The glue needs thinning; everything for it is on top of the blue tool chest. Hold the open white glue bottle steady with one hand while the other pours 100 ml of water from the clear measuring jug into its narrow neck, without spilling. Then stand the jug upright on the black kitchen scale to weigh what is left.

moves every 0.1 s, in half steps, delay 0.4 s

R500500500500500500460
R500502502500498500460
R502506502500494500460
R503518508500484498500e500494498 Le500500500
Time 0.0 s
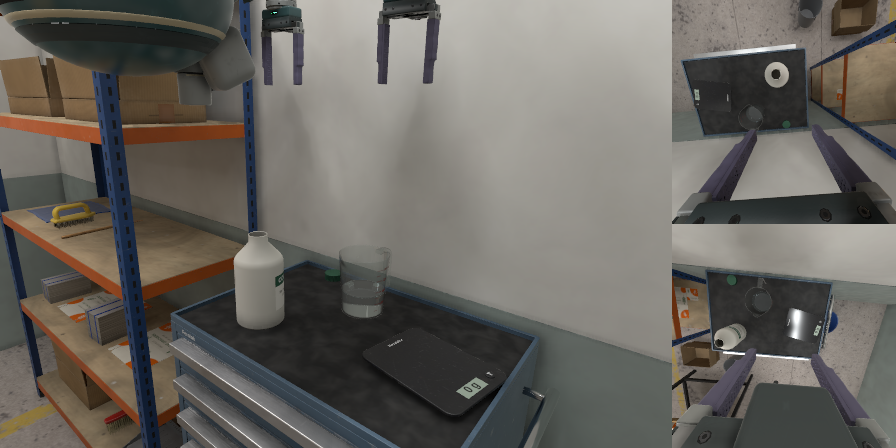C517 R529498442500600500578500437080e527461392 L470498486500600500422500563080e418459491

R506534517500470496460e500490496 Le500498500
R509548523503454494464e500492498
R511562528503440492500e500504504
R511568528501434490500e499516508
R509572527499430490500e497522512
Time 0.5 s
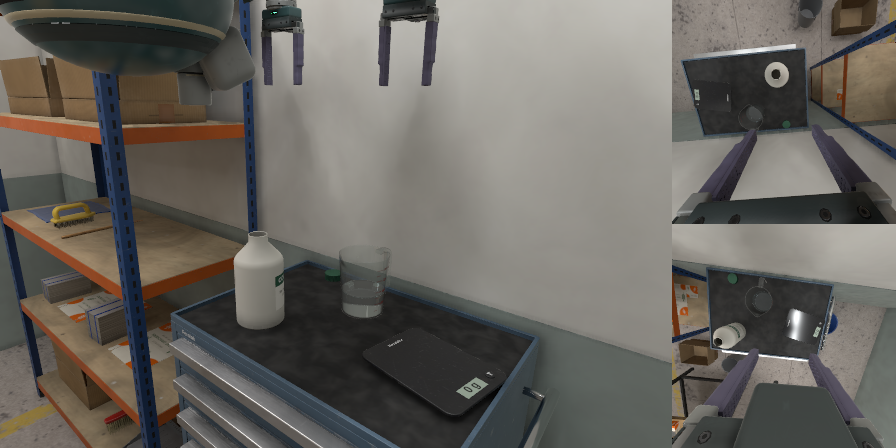C517 R530500443500600500581500441068e527461392 L470498486500600500422500563080e418459491

R507568525499430490500e496526514
R505568525499430490500e495534507
R503566523499432490500
R502566520497430488500
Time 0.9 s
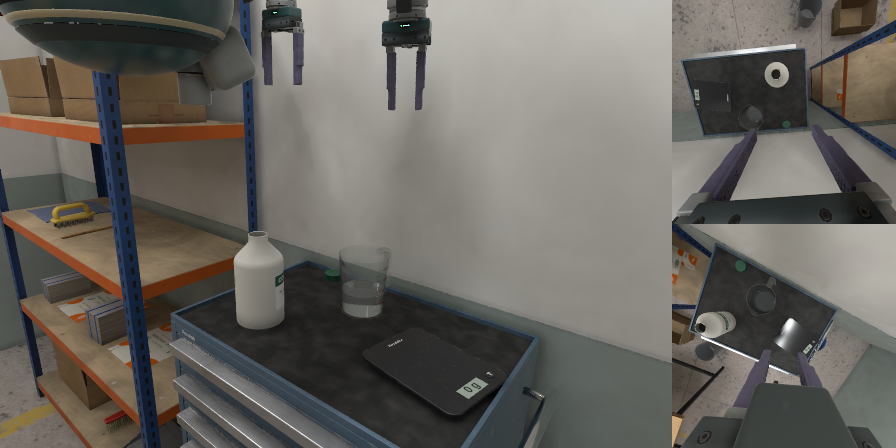C517 R531511448505600502597496475033e527462392 L470498486500600500422500563080e418458491

R500568518496430487500
R498564516496430487500
R496562516496430487500
R492562515496428487500
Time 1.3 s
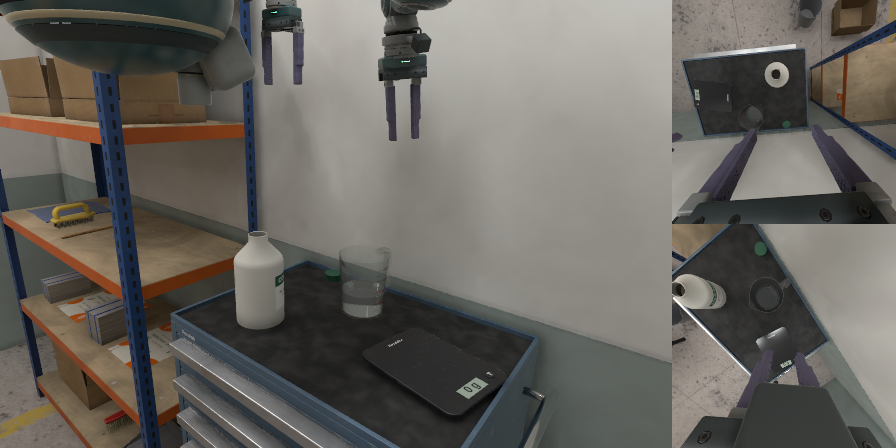C517 R533525453510599504597489522032e526468395 L470498486500600500422500563080e418458491

R490560513494428487500
R489560511494428487500
R487558510494430485500
R485556510494430485500
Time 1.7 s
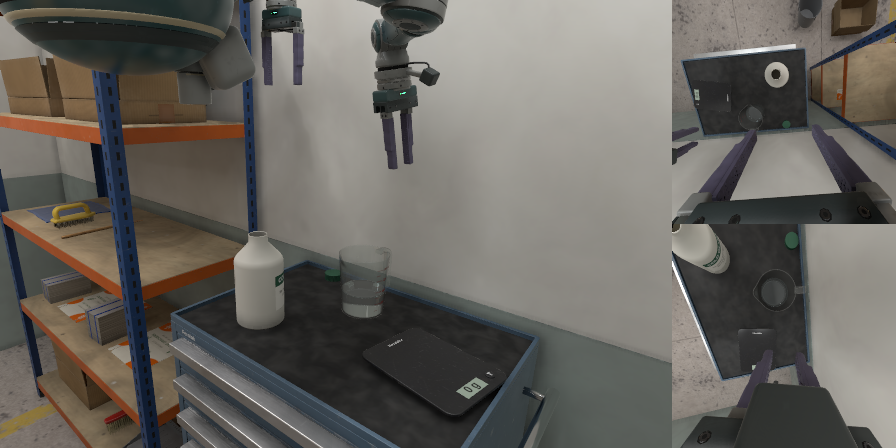C517 R532538456516598508574483565032e525473397 L470498486500600500422500563080e418458491

R481554510494430485500
R477554507494430487500
R475552507492430487500e491514509
R475548507492432485500e491512511
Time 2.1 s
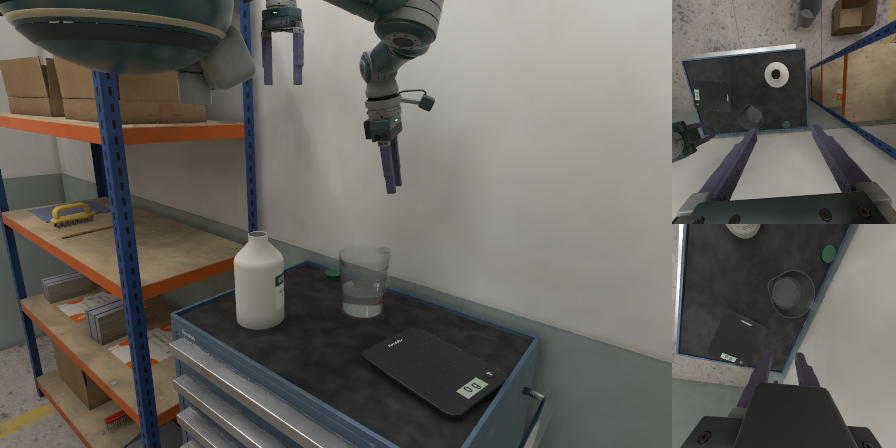C517 R530550459520597512532482593032e523478398 L470498486500600500422500563080e418458491

R477538505494442487500e493510509
R479530504497456492500
R486520502499470494500
R492512501499484496500
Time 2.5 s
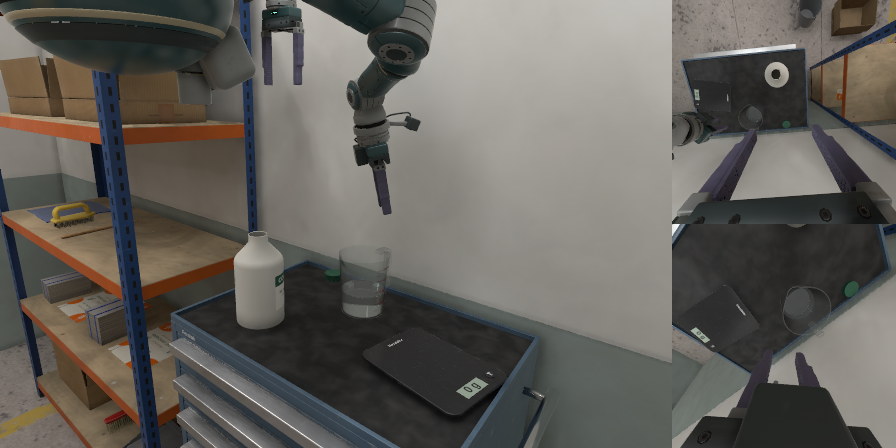C517 R525561460522596518483486598032e521482399 L470498486500600500422500563080e418458491

R498506500498494498500
hold
hold
hold
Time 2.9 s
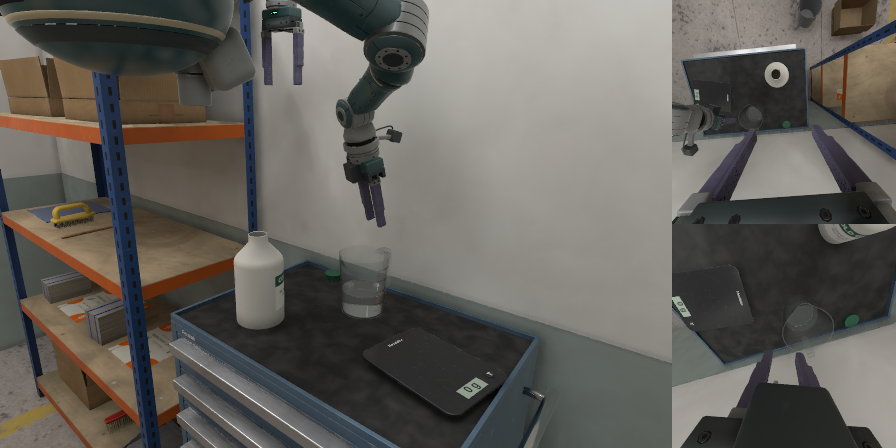C517 R521568461523595522451491587032e520484400 L470498486500600500422500563080e418459491

R500504500 L500506500
R500518500e500518498 L500520500e500520500
R500538500e500536500 L500538500e500538500
R500552500e500550500 L500550500e500550500
R500554502e500552500 L500554500e500552500
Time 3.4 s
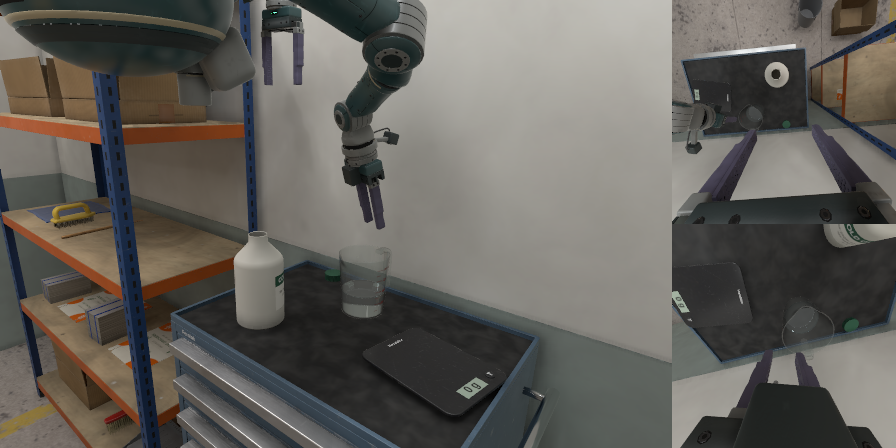C517 R521569461523595522449492585032e519485401 L470498486500600500422500563080e418459491

R500550500e500550500 L500552500e500552500
R500540500e502542496 L500540500e500544500
R500524500e504528497 L500524500e502528498
Re502510498 L500508500
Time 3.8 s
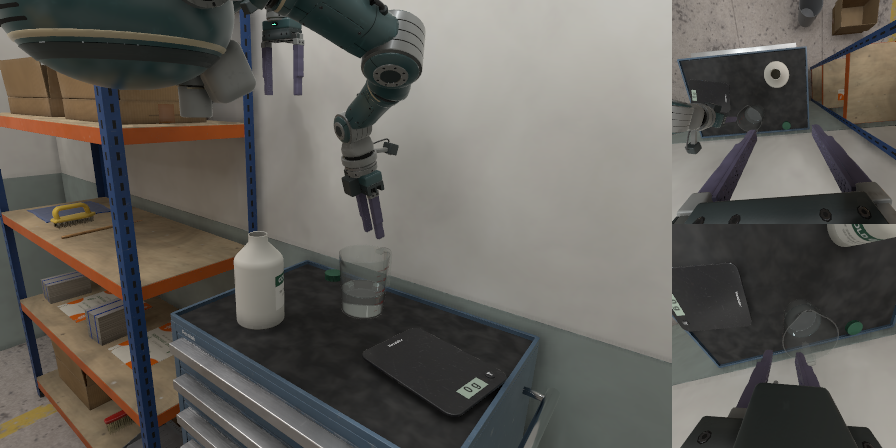C517 R521575461523595522449492586032e519491401 L470505486500600500422500563080e418465491

hold
hold
hold
R500500500
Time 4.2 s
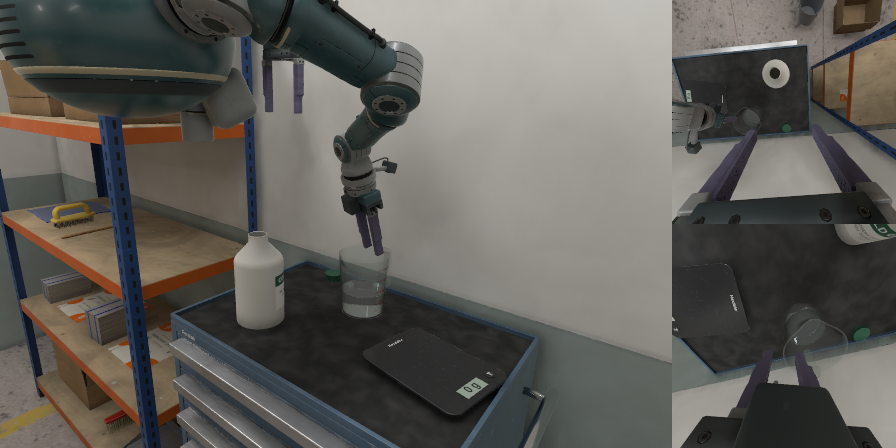C517 R521584461523595522449492586032e519499401 L470513486500600500422500563080e418474491

R500502500
R504508502500498500500
R507518505
R511534509500498500500
R514548514500496500500
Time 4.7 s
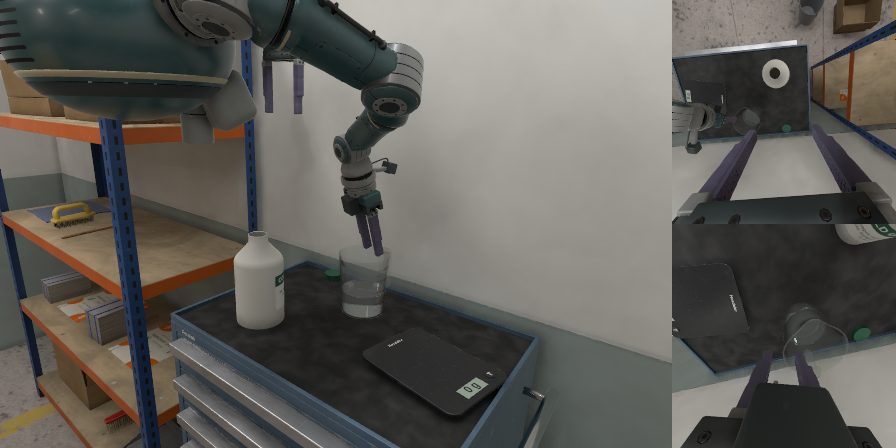C517 R521584461523595522449492586032e519499401 L470513486500600500422500563080e418473491

R514556514
R514554514
R511544511
R509534509
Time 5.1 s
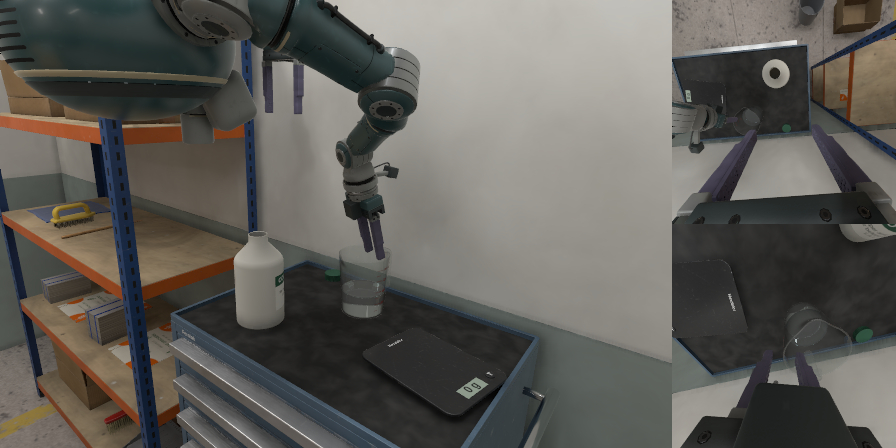C517 R522587462523595522448492585032e518501402 L470513486500600500422500563080e418473491

R505520505
R502510502
hold
hold
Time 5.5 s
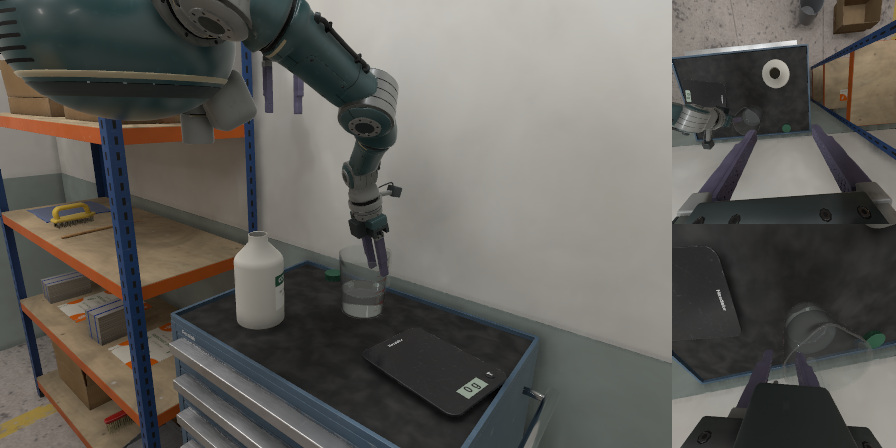C517 R525597465522595522447493584032e511508406 L470513486500600500422500563080e418473491

hold
R502500500500500500467
hold
R500500500
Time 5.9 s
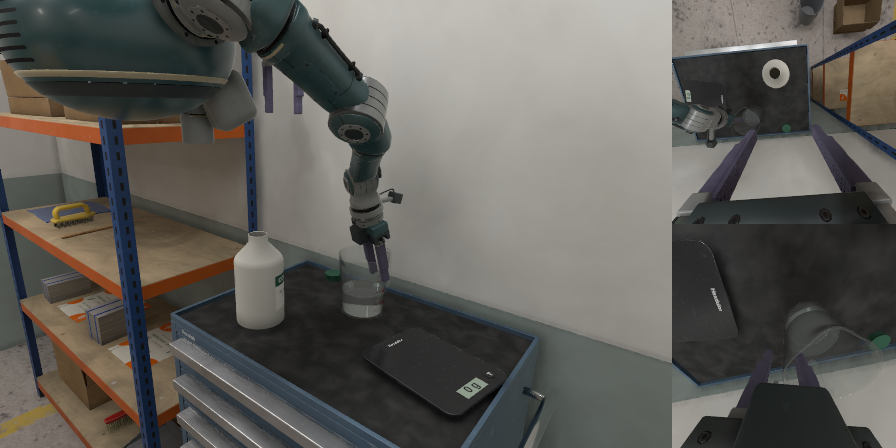C517 R526600465522595523447492584032e508510408 L470513486500600500422500563080e418473491

hold
hold
hold
hold
hold
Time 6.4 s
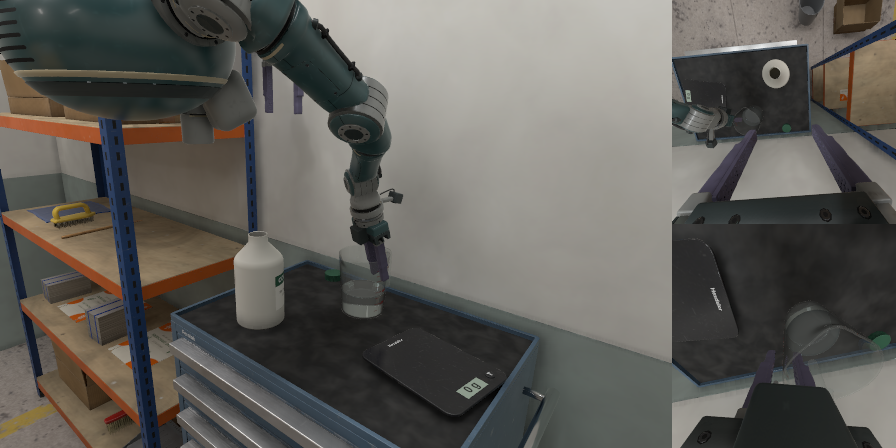C517 R526600465522595523447492584020e508510408 L470513486500600500422500563080e418473491

hold
hold
hold
hold
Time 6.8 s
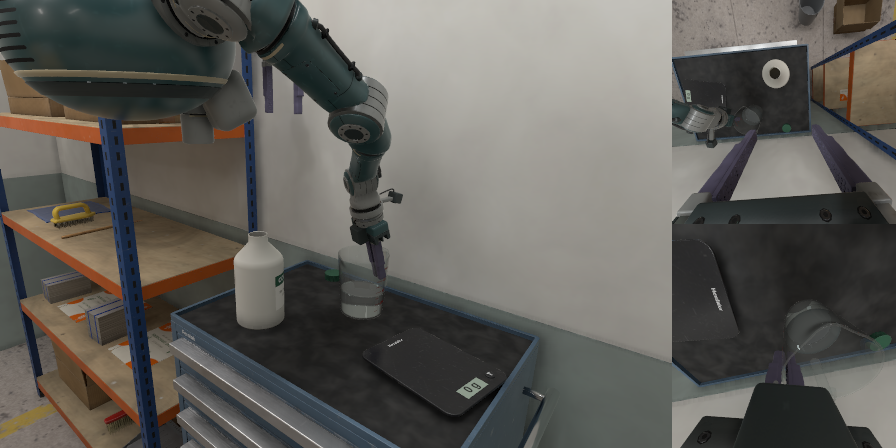C517 R526600465522595522447493584005e508510408 L470513486500600500422500563080e418473491

hold
R500496500
R500490500
R500478502
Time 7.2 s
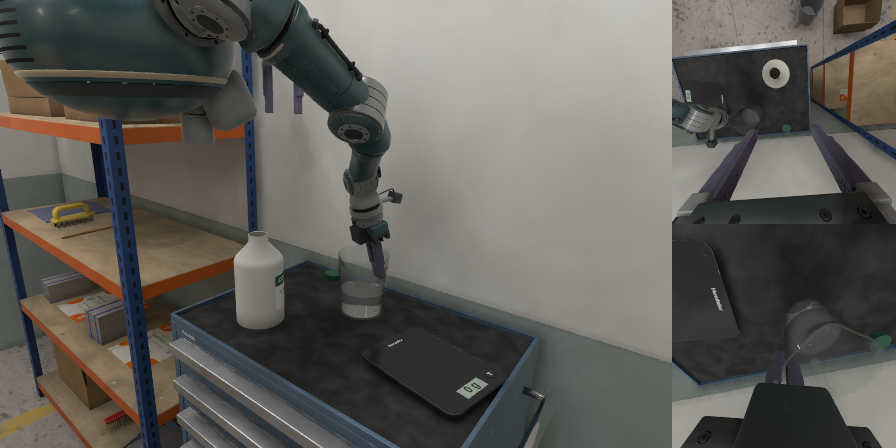C517 R526600465523595522447493584005e508510408 L470513486500600500422500563080e418473491

R501466504
R502462502
R502460502
R500470502
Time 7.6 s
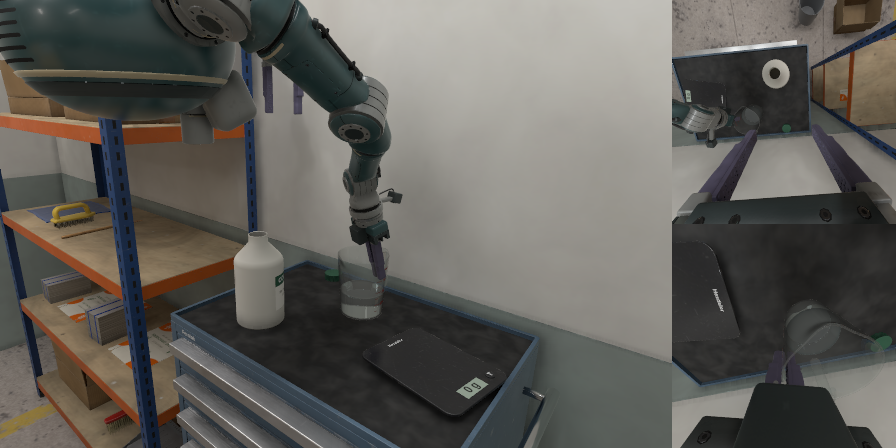C517 R526600465523595522447494584005e508509408 L470514486500600500422500563080e418474491

R502482502
hold
hold
hold
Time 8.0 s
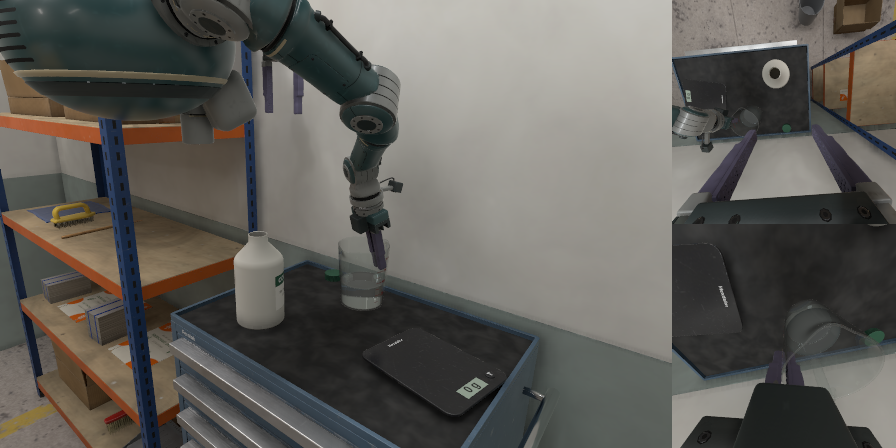C517 R526593465522595522447493584005e513505406 L470513486500600500422500563080e418473491

R500496502504500502500
hold
hold
R498496498
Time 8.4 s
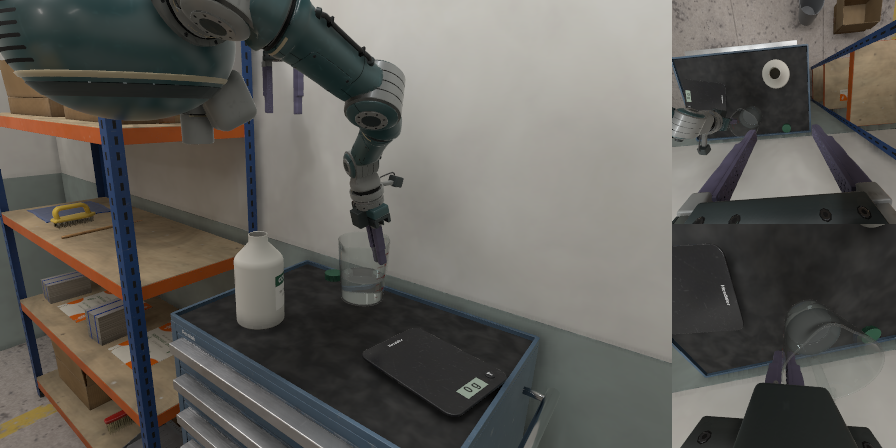C517 R526591465523595522447493584005e514504405 L470513486500600500422500563080e418473491

R493496491502502500500
R483492476502508500500
R471488460502512500500
R457486440502518502500
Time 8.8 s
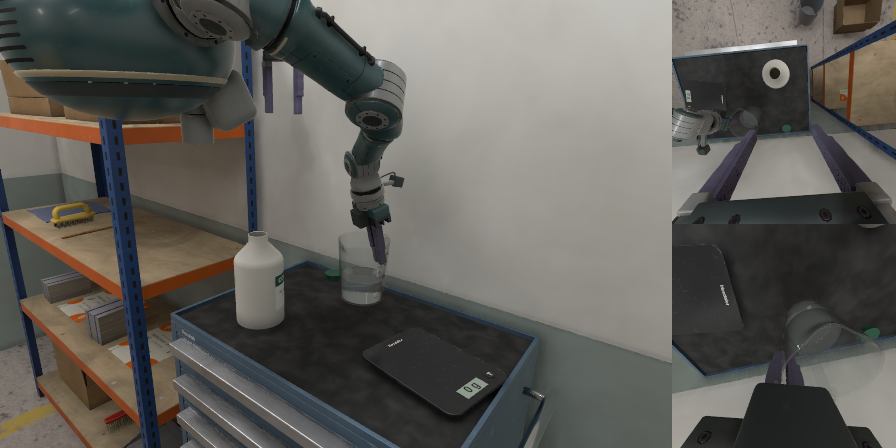C517 R526591465522595522447492584005e514504405 L470513486500600500422500563080e418473491

R444488427502522502500
R436494416502526502500e515504460
R432500413500526502500
R430506413500528504500
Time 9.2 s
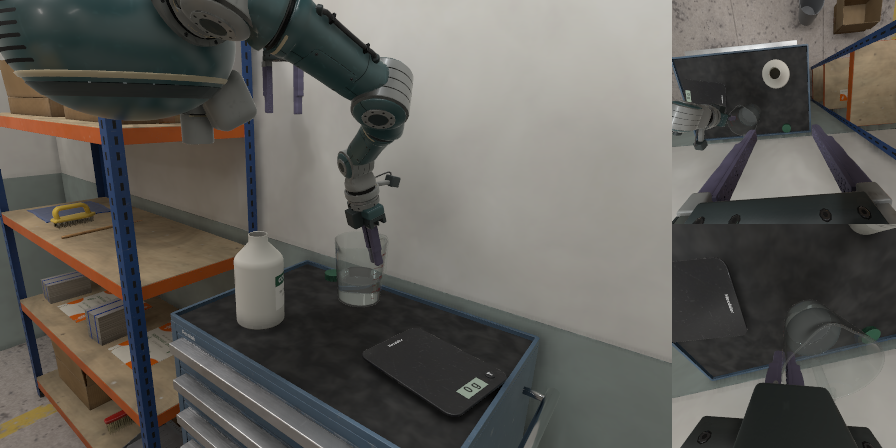C517 R523590461524595522451492587005e517504401 L470513486500600500422500563080e418473491

R432510415500528504500
R435518420500526502500
R441524426500524502500
R451532442502520502500
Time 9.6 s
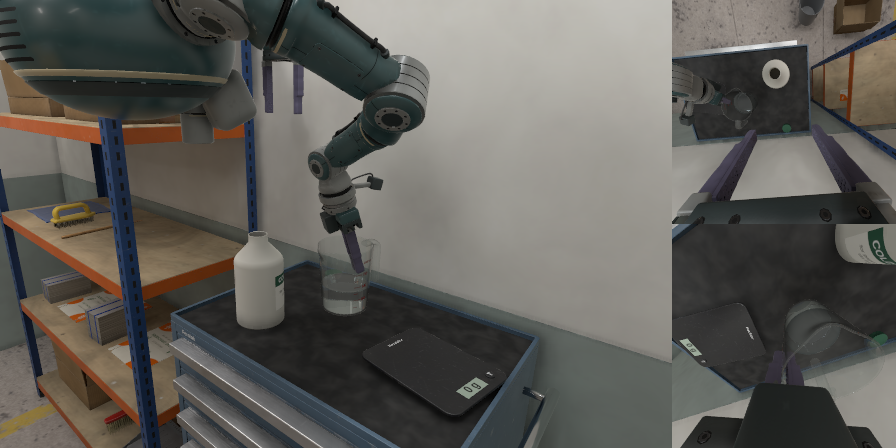C517 R511589445527594518466492594005e520504393 L470513486500600500422500563080e418473491

R465534457502516502500
R479532475
R490526487500504500500
R495516495
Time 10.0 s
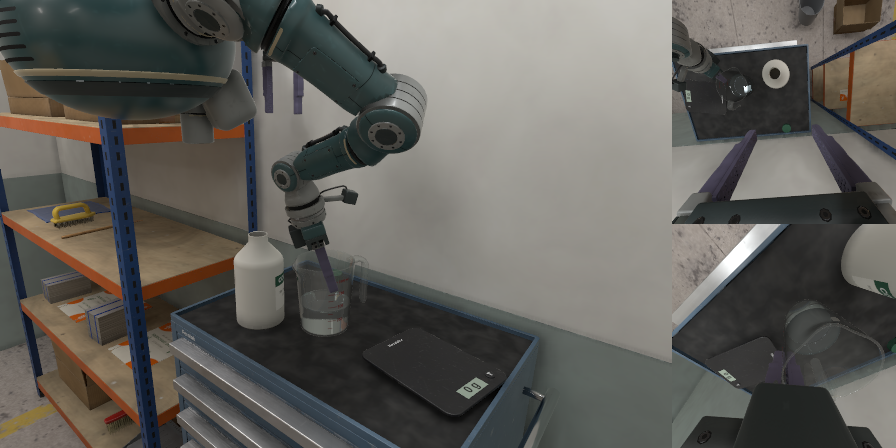C517 R498593428529595512484492598005e518511387 L470513486500600500422500563080e418473491

R498506500
hold
hold
R500498500
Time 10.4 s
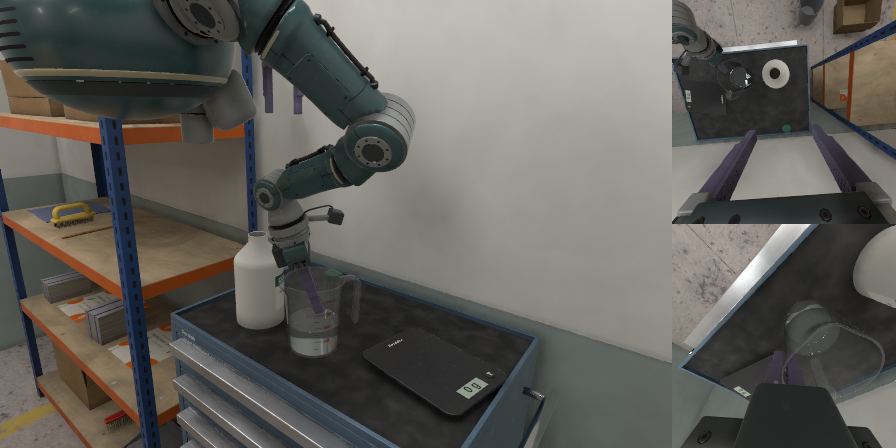C517 R493599422530595510491493599005e514516386 L470513486500600500422500563080e418473491

hold
hold
hold
R500500500500500500528
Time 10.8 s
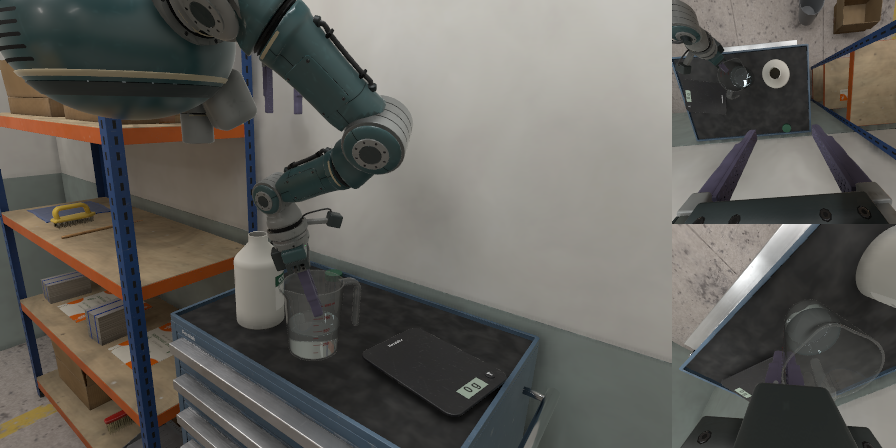C517 R493600422530595509492493599005e514517386 L470513486500600500422500563080e418473491

hold
hold
R500500500
hold
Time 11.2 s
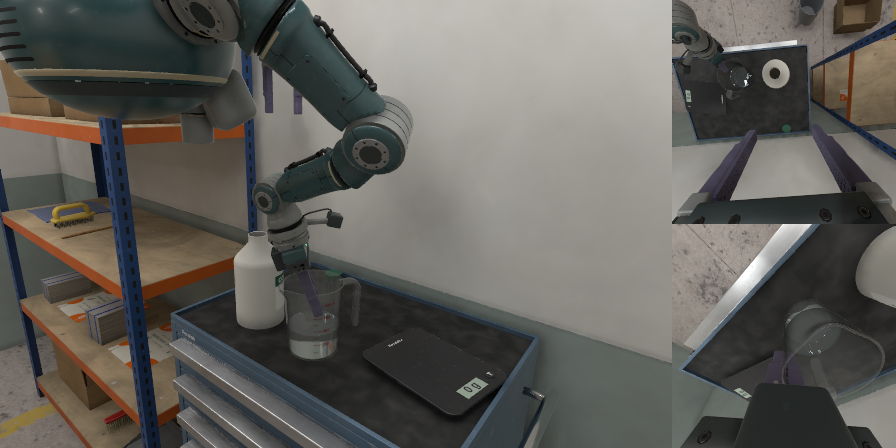C517 R493600421530595510491493599005e514517386 L470513486500600500422500563080e418473491

hold
hold
hold
hold
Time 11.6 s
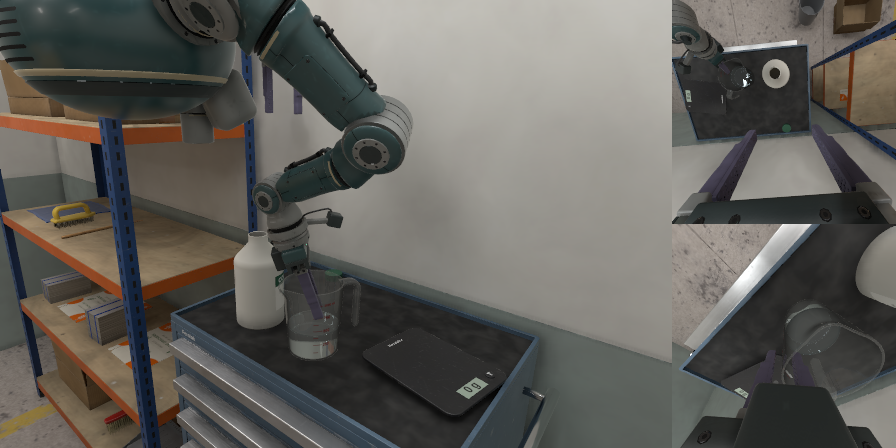C517 R493600422530595509491493599028e514517386 L470513486500600500422500563080e418473491

R500498500
R498496500
R494484499
R490470499
R486454496
R483446494
R485446494500502500500
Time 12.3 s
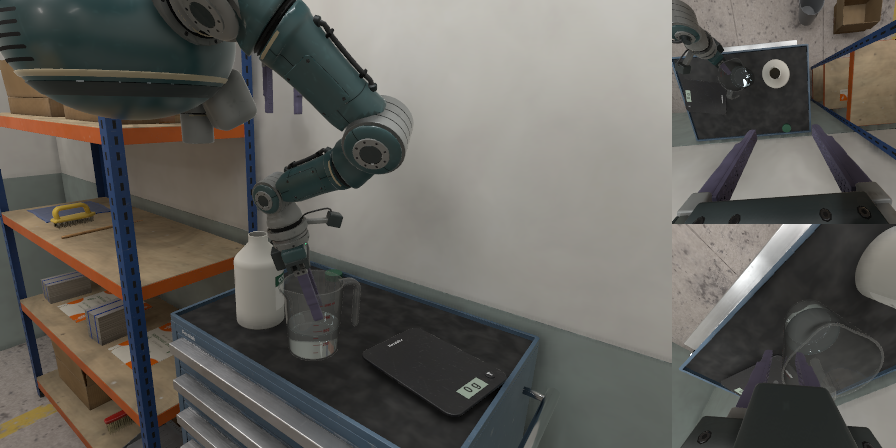C517 R493600422530595510491493599033e514517386 L470513486500600500422500563080e418473491

R488452497500508504500
R502468498499520512500 L500504496498500500500
R516484502498532520500 L503510490494502499500
R528496503499544528500 L507524473484504496500e494516503
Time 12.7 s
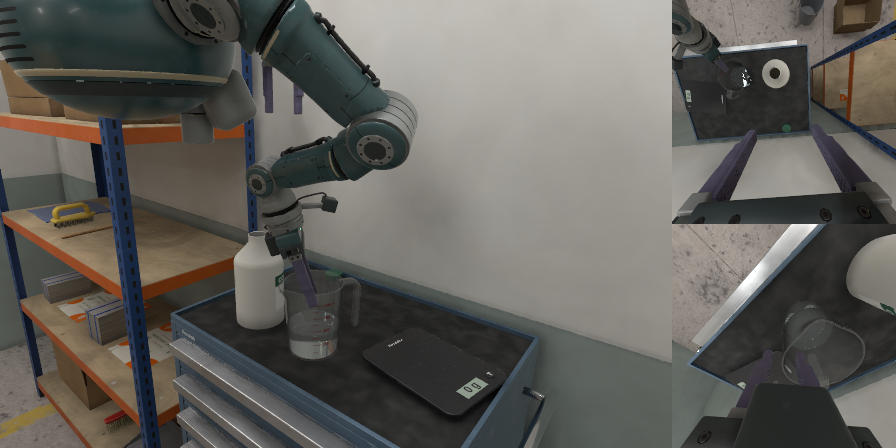C517 R490592421530595510491493599033e515515386 L470513486500600500422500563080e418473491

R535502506502554534500 L512538453473506493500e494528503
R543502509505558539500 L516552431459506491500e492548503
R545502512511558540500 L518556416451508488500e490562501
R549500514515556538500 L518554405445504485500
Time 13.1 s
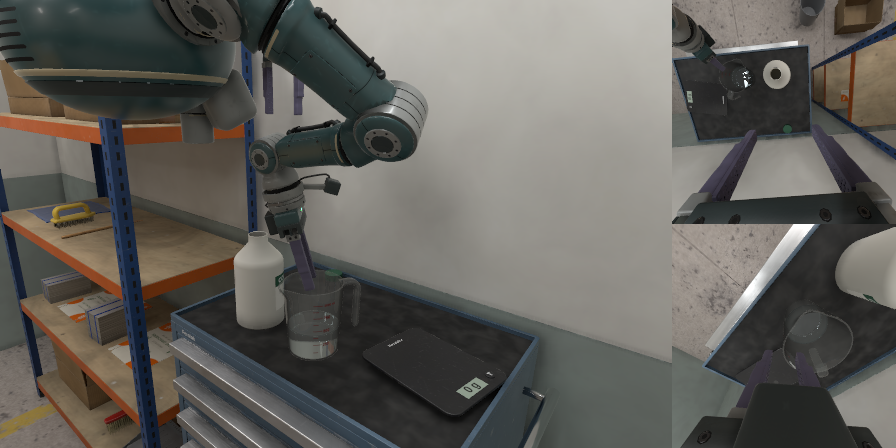C517 R490585420524597506504493600033e518512384 L470514486500600498422501563080e418474491

R546502516519556539500 L516546401441502485500
R548502520524554537500 L514536403439498485500
R550502522528554536500 L513526407437492484500
R549504526530552532500 L513516413435486484500
